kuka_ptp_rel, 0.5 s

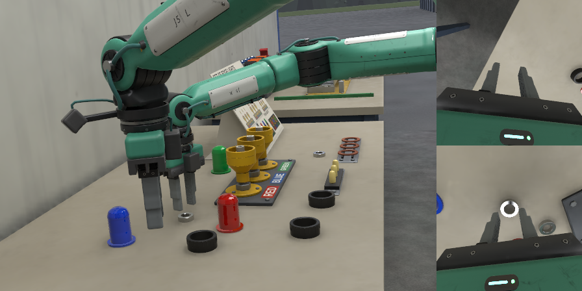R joints 87 9 -98 58 -87 81 -110, 727 -26 42, -1 1 -100, -37 -93 0, 34. L joints -43 134 29 94 121 -67 46, 603 406 181, 0 0 -100, 36 -93 0, 34. Torso joints 589. Base. Camera 297 1076 442, 29 -93 -23, -96 -28 -8

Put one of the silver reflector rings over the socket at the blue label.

R: PTP_REL {A1 -0.96, A2 -0.19, A3 -0.33, A4 -0.78, A5 -0.42, A6 -0.84, A7 -0.51}
R: GRIP(49.4)
